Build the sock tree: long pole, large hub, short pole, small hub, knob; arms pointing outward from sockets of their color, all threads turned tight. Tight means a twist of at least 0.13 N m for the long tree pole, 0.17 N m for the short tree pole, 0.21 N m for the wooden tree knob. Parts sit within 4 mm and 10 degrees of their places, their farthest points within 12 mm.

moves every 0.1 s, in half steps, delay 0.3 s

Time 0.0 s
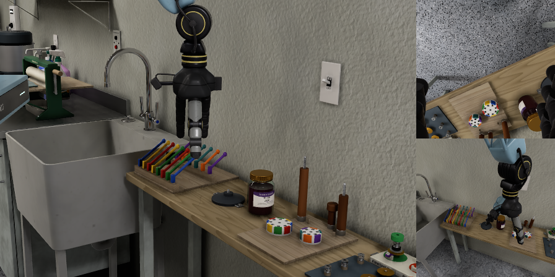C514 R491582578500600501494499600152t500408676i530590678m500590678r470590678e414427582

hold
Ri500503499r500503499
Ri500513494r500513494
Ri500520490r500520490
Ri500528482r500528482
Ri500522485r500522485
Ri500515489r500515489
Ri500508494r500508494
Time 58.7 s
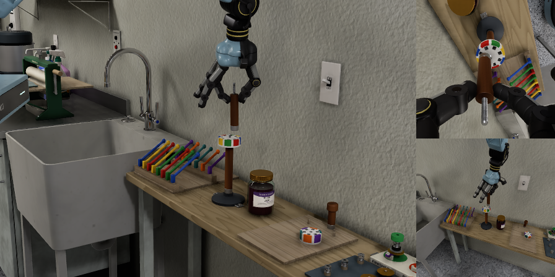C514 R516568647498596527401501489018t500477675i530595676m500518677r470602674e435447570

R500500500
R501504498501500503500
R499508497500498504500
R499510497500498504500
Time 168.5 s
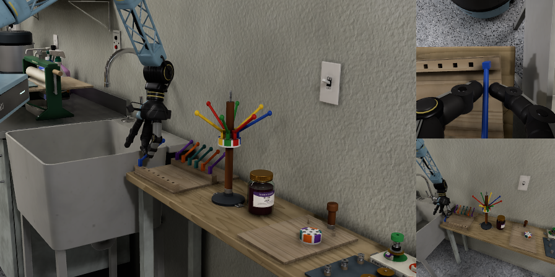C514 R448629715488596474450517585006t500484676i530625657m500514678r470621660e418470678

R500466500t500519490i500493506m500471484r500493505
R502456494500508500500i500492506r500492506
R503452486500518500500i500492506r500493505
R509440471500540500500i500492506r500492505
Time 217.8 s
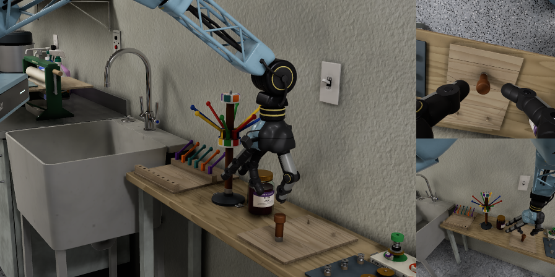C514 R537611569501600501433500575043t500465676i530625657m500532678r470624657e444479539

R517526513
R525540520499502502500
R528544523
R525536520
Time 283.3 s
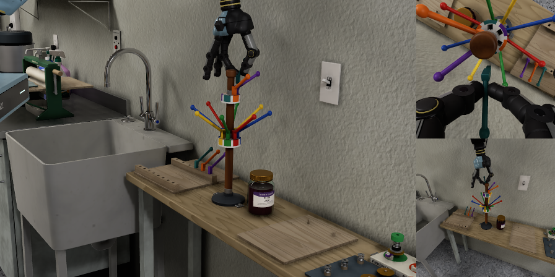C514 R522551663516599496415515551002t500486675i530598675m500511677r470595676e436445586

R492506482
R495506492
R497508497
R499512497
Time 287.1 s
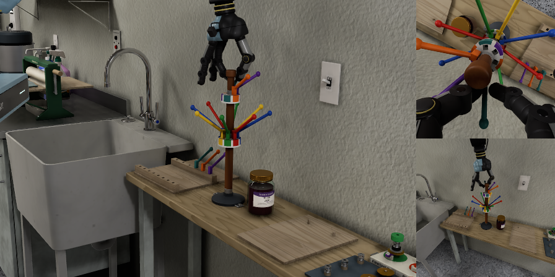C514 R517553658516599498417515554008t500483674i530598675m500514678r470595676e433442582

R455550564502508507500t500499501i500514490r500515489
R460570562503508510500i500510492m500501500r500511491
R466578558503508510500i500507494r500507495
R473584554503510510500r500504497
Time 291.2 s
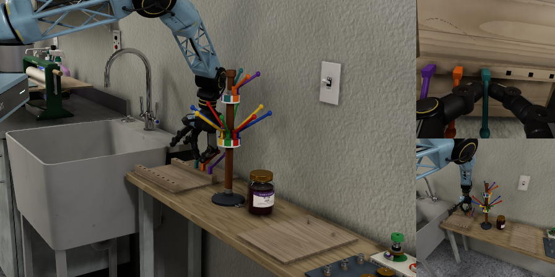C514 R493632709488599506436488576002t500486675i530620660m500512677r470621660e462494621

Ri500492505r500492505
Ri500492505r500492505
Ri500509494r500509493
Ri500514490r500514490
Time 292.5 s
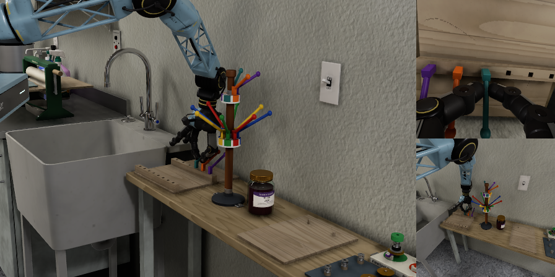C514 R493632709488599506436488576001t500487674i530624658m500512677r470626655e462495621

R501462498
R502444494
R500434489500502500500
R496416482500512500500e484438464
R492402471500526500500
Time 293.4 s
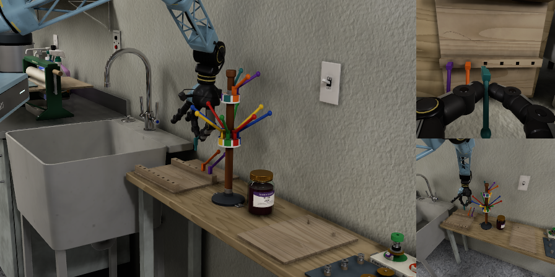C514 R493608704490599508447488584001t500487674i530624658m500512677r470626655e457478613

R482412451500568500500
R483416449500570500500
R484418445498574499500
R488418442498578499500
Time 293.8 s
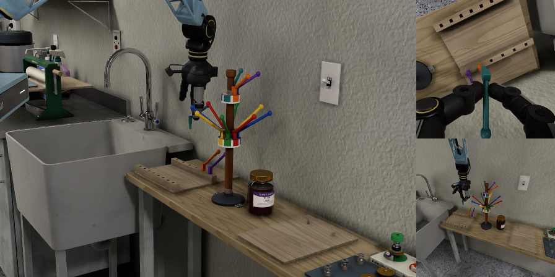C514 R488588694497599512490488599001t500487674i530624658m500512677r470626655e444455606

R492418437498580499500e409422492
R494418431498582499500e410430494
R500422425498584499500e413440499
R509426424496582500500e422452503
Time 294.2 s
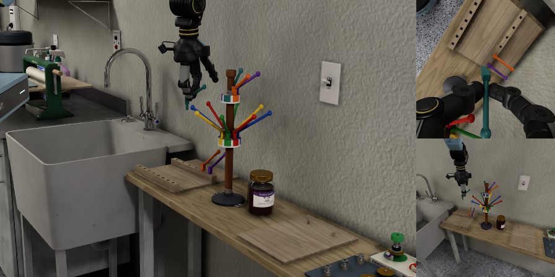C514 R485570682505599511545488588001t500487674i530624658m500512677r470626655e426434604

R521436420496580500500e440466501
R534446415496578500500
R547462413496576500500
R559478417497570501500
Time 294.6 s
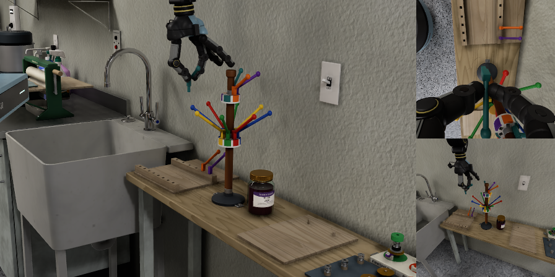C514 R486554666511599505588488546001t500487674i530624658m500512677r470626655e407421603

R569496423497562501500
R572512429496556500500
R560520443496544499500
R542522462498528499500
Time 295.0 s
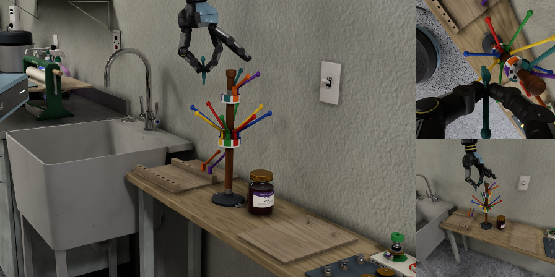C514 R497547648510599497599490493001t500487674i530624658m500512677r470626655e402418603

R520516480498514499500
R509506493
R500502500
hold
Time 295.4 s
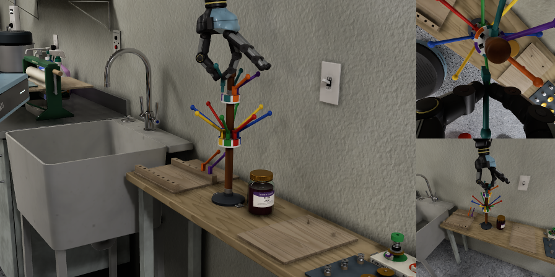C514 R508551637508599493593490465001t500487674i530624658m500512677r470626655e410423603

hold
R504500508501502498500
R506502517499504497500
R508504524499504497500
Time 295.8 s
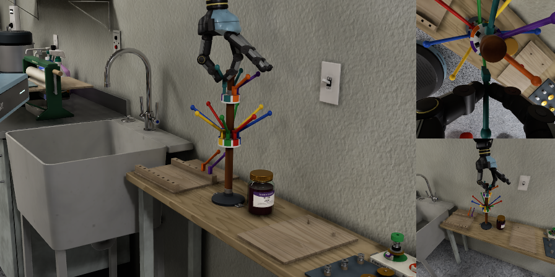C514 R508551636508599492593489464001t500487674i530624658m500512677r470626655e411423604

R510504525499502497500
R508504518499502497500
R507506511
R504508506
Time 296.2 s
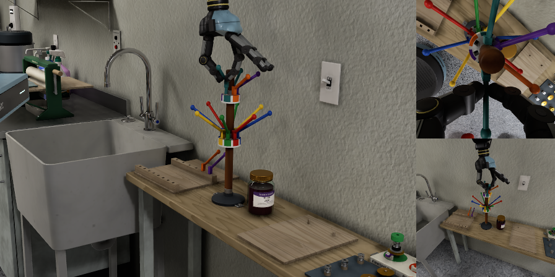C514 R510552640510599492592488462001t500487674i530624658m500512677r470626655e412424606

R501510503
R499512502
R499514502
R500512500
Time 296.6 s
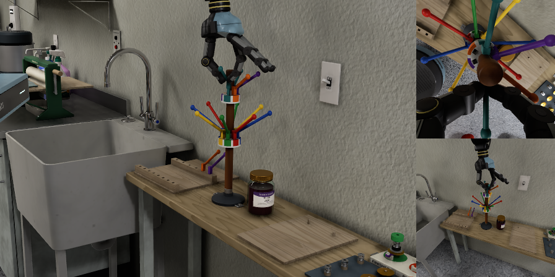C514 R511553642511599491591487461001t500487674i530624658m500512677r470626655e414425608

R500506500
hold
hold
R501510503497500501500i500504496
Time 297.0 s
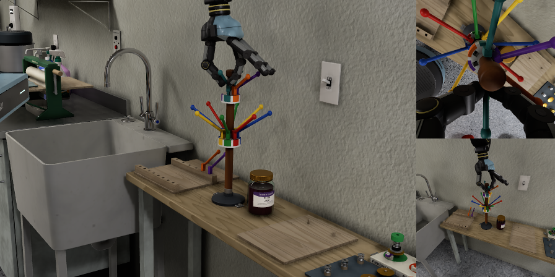C514 R511555642511599491591487461001t500487674i530624658m500512677r470626655e415426608

R501518503495500502500
R501522503492500504500
R500520504490500505500
R499516504490502505500
R501514503492502504500
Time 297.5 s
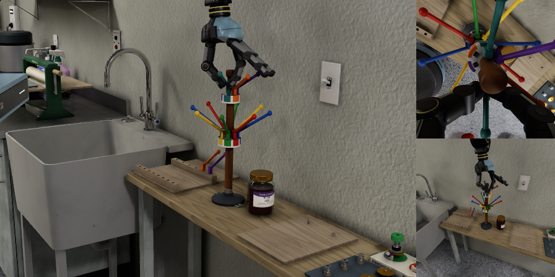C514 R511557643510599490591487461001t500487674i530624657m500512677r470626655e416427609

R501512503495500502500
hold
hold
R500512500504500500500t500517492i500502498m500473486
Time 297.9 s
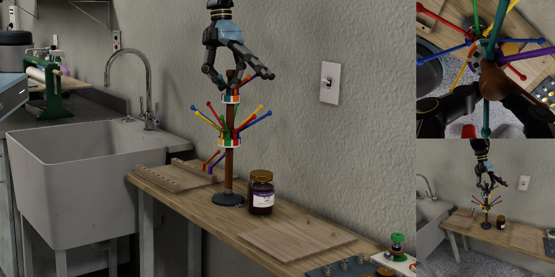C514 R511558642507598483591487461001t500488674i530625657m500512677r470626655e418429612

R500510500510500497500t500506498i500501499m500490497
R498508499510498497500t500499500i500501500m500500501
Rm500499500
R500508500504500500500t500499500i500501499m500500499
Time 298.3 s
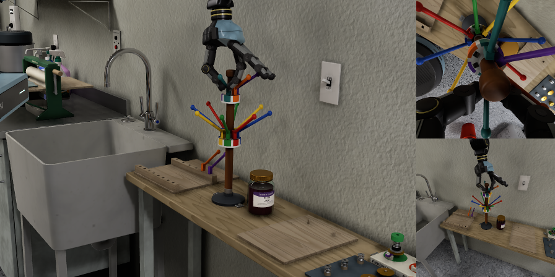C514 R511558642507598483591487461001t500488674i530625657m500512677r470626655e418429612

R500506500505500498500t500499500m500500499
R499500497505500498500
R498496499504500500500
R498482499
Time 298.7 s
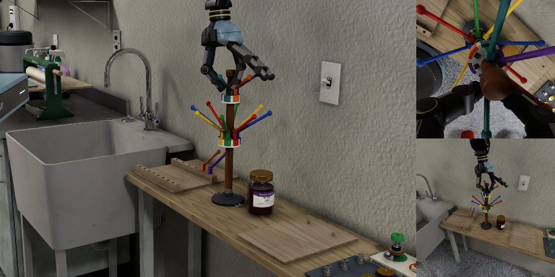C514 R511559643509599488591487461004t500486674i530625657m500514677r470626655e417428610

R493464497502496501500m500499500e483486483
R486450493502482501500
R478448492503464503500
R468454505504446508500t500498500m500501500r500500501
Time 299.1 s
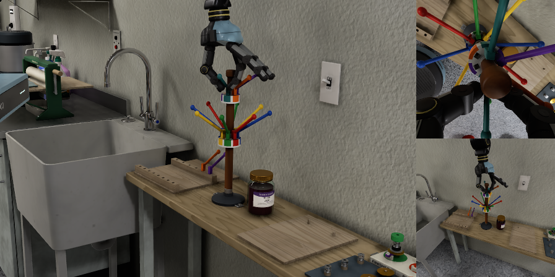C514 R511558642510599491591487461006t500485674i530625656m500515677r470626655e415427608

R460464526503434510500t500497501m500502501r500499501
R461480547502420511500t500496502
R462500563501408513500m500502501
R472518569499404515500
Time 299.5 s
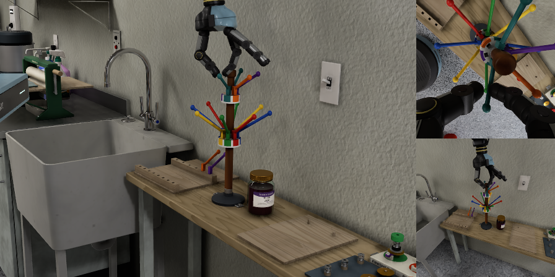C514 R506547642510599496598490485005t500485674i530625656m500514677r470626655e409422602

R479528567495402513500e555534495
R486534567493402512500t500499500
R489538564493402512500
R491544565492402510500
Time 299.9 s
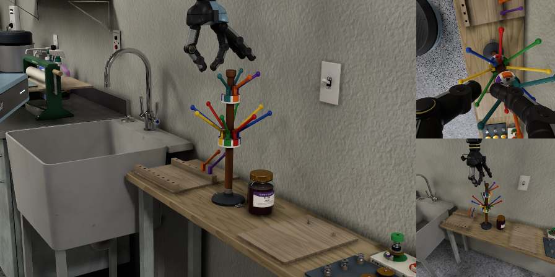C514 R498546654502600500588498548011t500482676i530625656m500516678r470625656e411423599

R493550564489402507500
R495558564488404504500
R496566567489406502500e553556541
R496576567489418500500e550558544
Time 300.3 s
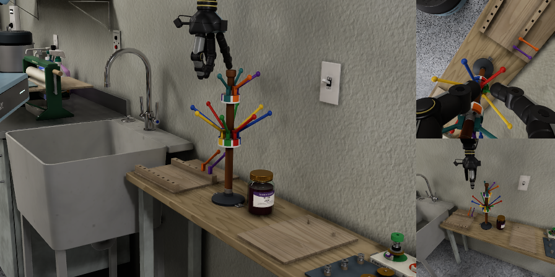C514 R495554668496600494532507595012t500481676i530625656m500516678r470625656e424433601

R500584564492438499500
R503588561496466499500
R505594555499488497500
R508598548
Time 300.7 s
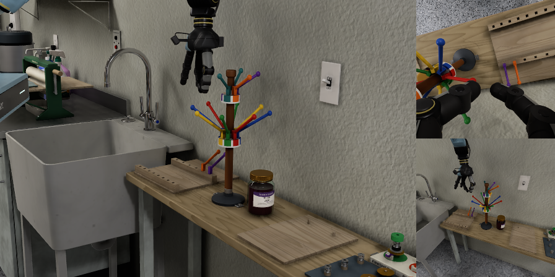C514 R495568681501599483465516592012t500481676i530625656m500516678r470625656e436445610

R508600541
R508602535e534570540
R507602528e532572535
R507602522
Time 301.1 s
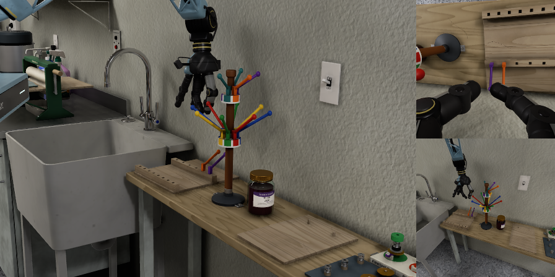C514 R496588694504598481450518585012t500481676i530625656m500516678r470625656e444459622

R508598518
R506576513
R505552504
R502532501
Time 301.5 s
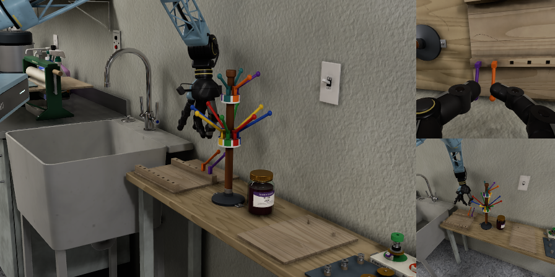C514 R498610700504598481451518585012t500481676i530625656m500516678r470625656e451474631

R500524500
R500514500
hold
R501498498
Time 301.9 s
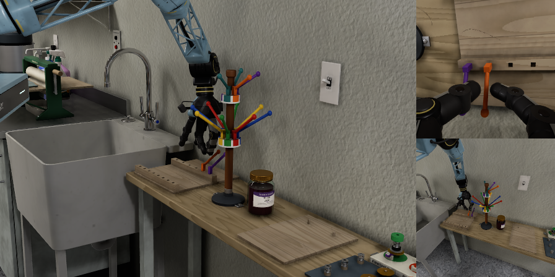C514 R498623702504598482451518585012t500481676i530625656m500516678r470625656e454483635

hold
hold
hold
R501512498
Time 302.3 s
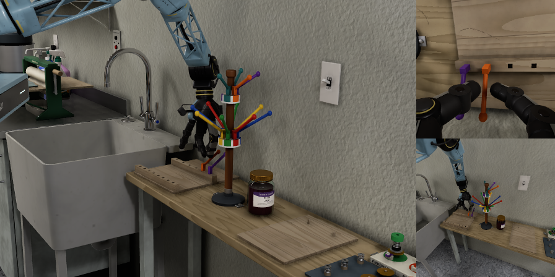C514 R498625702504598482451518585012t500481676i530625656m500516678r470625656e454484636

R502524494500502500500
R504530495
R503526497
R501516498
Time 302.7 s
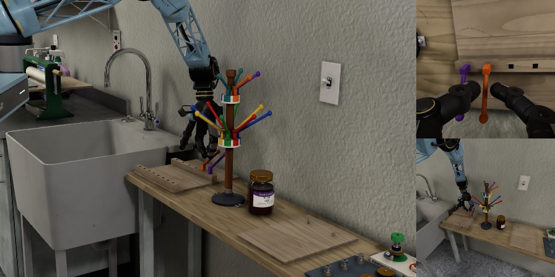C514 R499627702504598482451518586012t500481676i530625656m500516678r470625656e454485636

R501506498
hold
hold
R498500499t500502500m500498500
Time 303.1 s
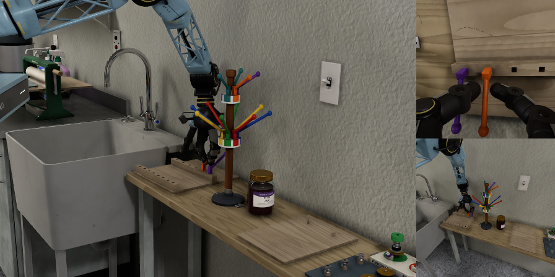C514 R499631701504598482452518586012t500481676i530625656m500516678r470625656e455488637

R496500499503500499500t500505500m500495500
hold
R501500498t500505500m500495500
Rt500501500m500498500r500500501
R500498500t500507496i500497503m500487494r500498502
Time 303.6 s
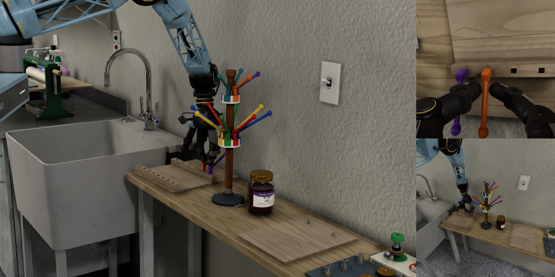C514 R499632701505598483452517586007t500483676i530625656m500514678r470625656e455488637

R500482500t500514493i500493506m500476488r500494505e501494492
R501466498t500520490i500493506m500469483r500493506
R503450493500494500500i500492506m500471484r500492506
R503442486500484500500i500492506m500471484r500492506
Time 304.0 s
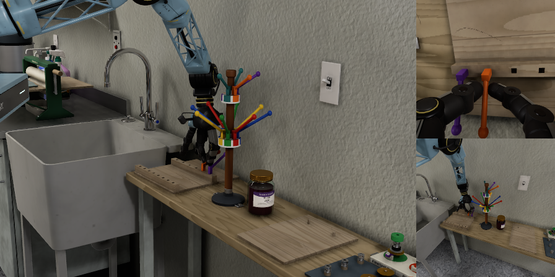C514 R499631701505598483452517586004t500485676i530624657m500512678r470624657e455487636

R506426479501466498500i500492506r500492506
R507410471501450498500i500492505r500492505
R507396469501438498500i500492505r500492505e482426429
R510394467501432498500i500492505r500492505e481430418
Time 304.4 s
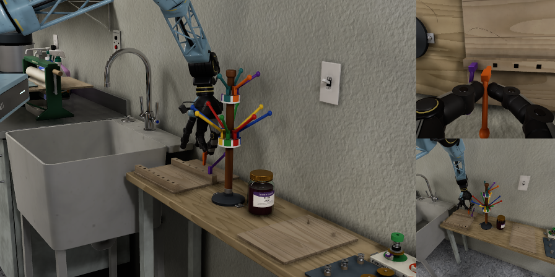C514 R500620699507598484445517582002t500486675i530614665m500511677r470615665e454481632

R510396467503426497500i500492505r500492505
R510398467503422497500i500492505r500492505
R509400465503424499500i500494503r500491504
R511404466504428501500e483466397
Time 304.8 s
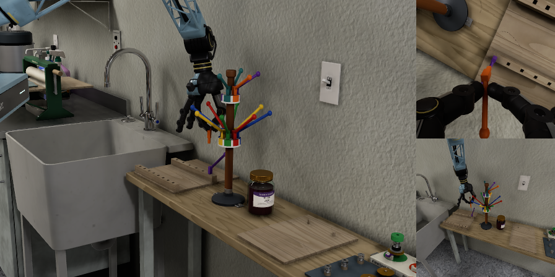C514 R502598693515598490414518547002t500486675i530605671m500511677r470606671e449465618

R511406464504434501500e484476396
R511406459504436500500i500498501r500498501e483484397
R509406452504444501500e480488401
R510408444504454501500e477488408
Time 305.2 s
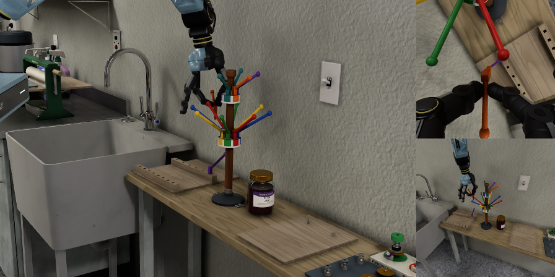C514 R504577686519598503402519495002t500486675i530598675m500511677r470596675e444453597

R511420436502472501500e473486419
R508436428e468482432
R506464432499498502500e472486449
R506490445
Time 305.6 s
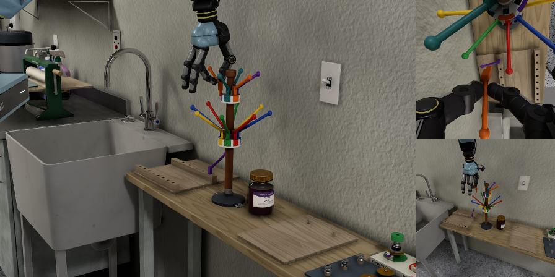C514 R505557675516598512411520458002t500486675i530596676m500511677r470595676e439449576

R506504468
R502504488
hold
hold
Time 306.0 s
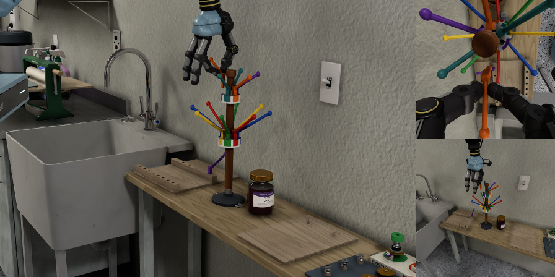C514 R507551662515598513412519456002t500486675i530596676m500511677r470595676e433446564

R504502489501502503500
R510502478501504503500
R512504473501504503500
R511504476501504503500
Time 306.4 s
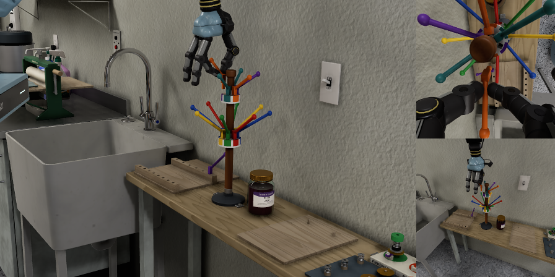C514 R507551661515598513412519456002t500486675i530596676m500511677r470594676e433446564

R508506484
R506508489
R504510495
R501510498
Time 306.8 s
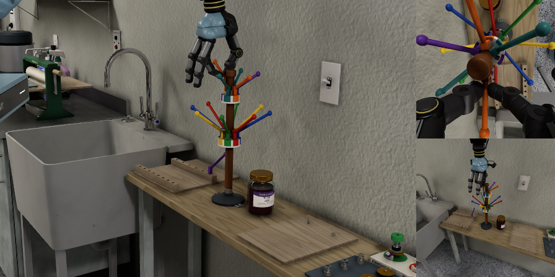C514 R509552656513598513411518459002t500486675i530596676m500511677r470594676e433448561

R500512500
R501512498
hold
R501506498
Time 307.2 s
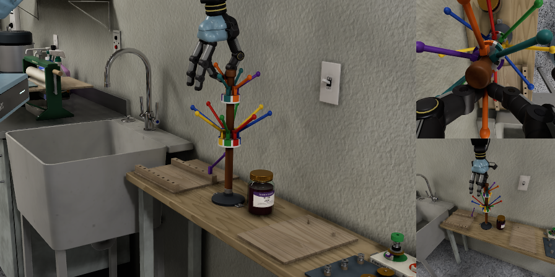C514 R510554655513598513410518459002t500486675i530596676m500511677r470594676e433449560

R501504498
hold
R501504498502500501500t500522489m500466480
R501512496504500501500t500524488m500462477
R504520495506500502500t500525487m500462476
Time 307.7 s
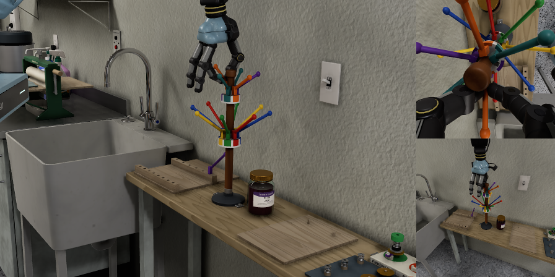C514 R510555655513598513411518459002t500486675i530596676m500511677r470594676e434449560

R504520495i500499500
R501516496501500503500m500461476
hold
hold
